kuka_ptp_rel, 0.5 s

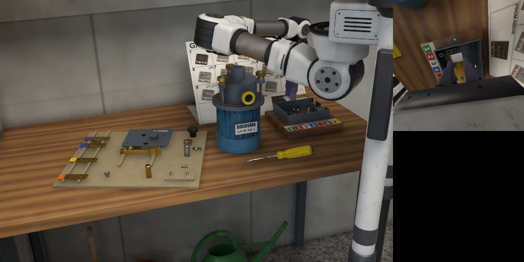R joints 5 100 95 114 85 85 19, 468 -388 111, 6 4 -100, 68 -73 1, 24. Torso joints 666. Base. Camera 10 1050 663, 46 -79 -41, -88 -48 -5

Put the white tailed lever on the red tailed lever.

PTP_REL {A1 1.21, A2 -0.67, A3 1.10, A4 1.71, A5 1.16, A6 -0.82, A7 -2.92}
GRIP(0.0)
